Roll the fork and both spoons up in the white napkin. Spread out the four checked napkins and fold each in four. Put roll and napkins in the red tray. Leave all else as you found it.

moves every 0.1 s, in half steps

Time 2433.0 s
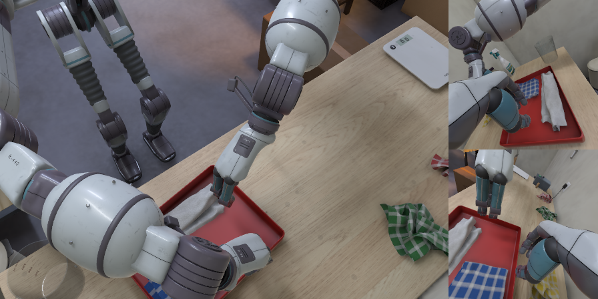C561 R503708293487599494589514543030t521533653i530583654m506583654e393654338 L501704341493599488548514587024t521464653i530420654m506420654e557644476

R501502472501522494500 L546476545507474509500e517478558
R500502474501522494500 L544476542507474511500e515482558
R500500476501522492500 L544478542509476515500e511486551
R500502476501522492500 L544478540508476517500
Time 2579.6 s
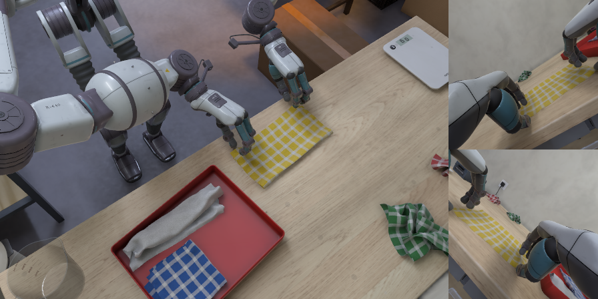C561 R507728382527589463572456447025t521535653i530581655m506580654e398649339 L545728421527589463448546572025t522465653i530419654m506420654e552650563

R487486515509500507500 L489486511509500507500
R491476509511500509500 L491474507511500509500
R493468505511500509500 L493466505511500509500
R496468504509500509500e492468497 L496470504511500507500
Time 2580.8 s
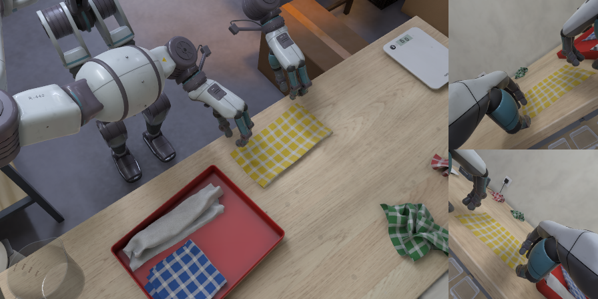C561 R505721384520594473577468445029t521534653i530583654m506582654e394642338 L543721424519594473447533578029t522467653i530417654m506417654e550647566

R519492474506484503500t500491500i500509500m500509500 L505490494504516502500t500509500i500491500m500491500
R521490472508480503500e465476491 L505490492506518503500
R523492468508478503500e465472491 L505490490506522503500
R527490466508476503500 L505490490506526505500
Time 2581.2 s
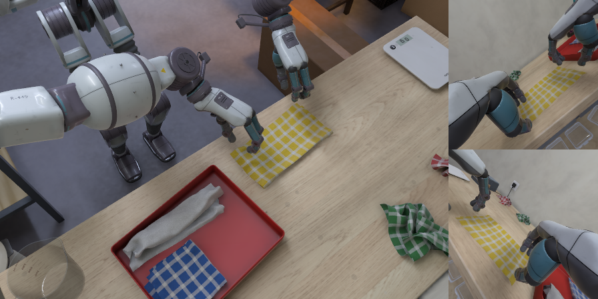C561 R509720378521596480585472455043t521526653i530590655m506590654e388637336 L543719422513596474459529586044t522474653i530410654m506410654e549646569

R529490465508474505500 L505490490506528505500
R531488465508472505500 L505490490506530503500
R531490465508470505500e480462498 L505492488508532503500
R529492465510468505500e492456503 L505490486508532503500
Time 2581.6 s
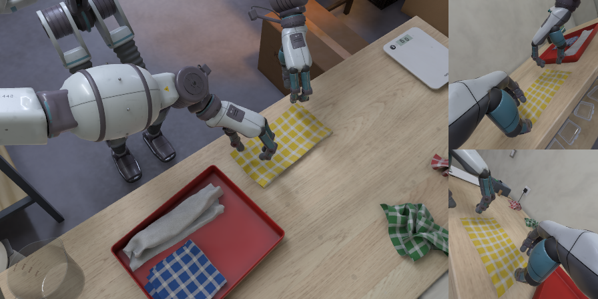C561 R516718372520597489594478473044t521526653i530590655m506590654e384631335 L544717420506597477479524595044t522474653i530410654m506410654e549645569

R531490467508468505500e501452506 L505490486508532503500
R529494473507468507500e515444511 L503494488508532503500
R528492477505470507500e530428521 L503492486508534503500e509496489
R526492480506470505500 L503494486508532503500e517484469
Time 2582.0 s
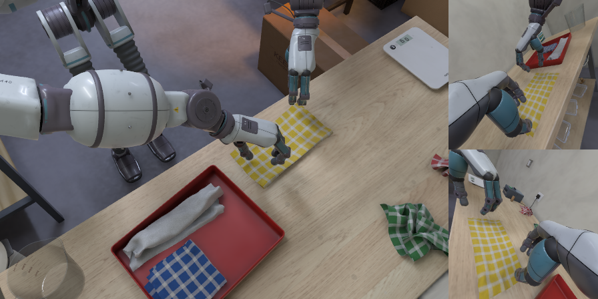C561 R521717367517598496598483491044t521526653i530590655m506590654e387619338 L544716417501598481499519598044t522474653i530410654m506410654e551644565

R519494486504474504500e547422535 L501498488508528501500
R513498493503478506500e547432537 L501494486506526499500
R513496495502482504500e545440536 L499496488506524501500
R512498497500484504500e530468523 L495502489504520500500
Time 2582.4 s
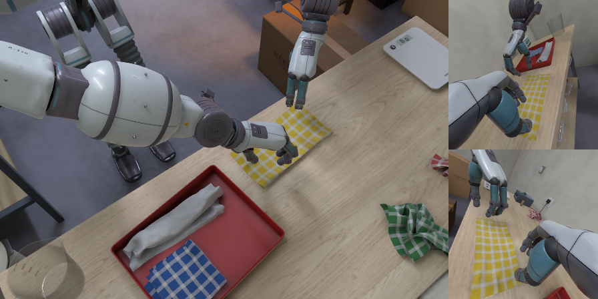C561 R525716365514599501599486509044t521526653i530590655m506590654e397604345 L544715415497599486519514597044t522474653i530410654m506410654e554642559

R514496503498484504500e506516497 L497500490504518498500
R511502507500482504500e485570470 L495502487504518498500
R517502510500478504500 L488500479506524499500
R525504514499472506500 L481504472506530497500
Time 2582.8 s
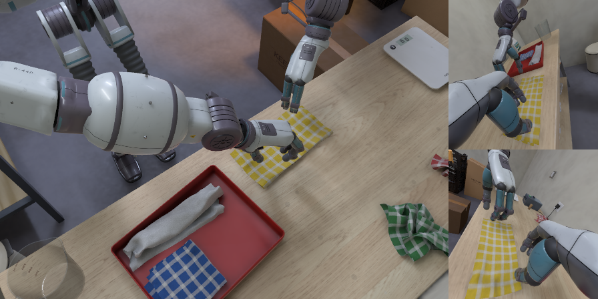C561 R528716367510599502597490524044t521526653i530590655m506590654e396614342 L542715412497599490535510593044t522474653i530410654m506410654e556641553

R536506523497468508500 L477504466506536497500
R542506528497466506500 L475506464506536497500
R545506532497466506500 L471508463508536497500e519492425
R543508530497468506500e558552520 L469510465508534497500e515492423
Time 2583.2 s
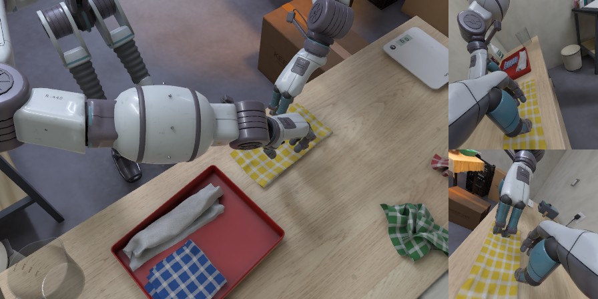C561 R536717373504600502588495547044t521526653i530590655m506590654e403632341 L536717405498600495558505581044t522474653i530410654m506410654e560640538

R541510530497470506500e560540526 L469508465506532497500e513496427
R538508526498474504500e558534528 L473510467504528496500e512498433
R532516525498478504500 L476516474504524498500
R528514519498482504500 L480514478504518498500
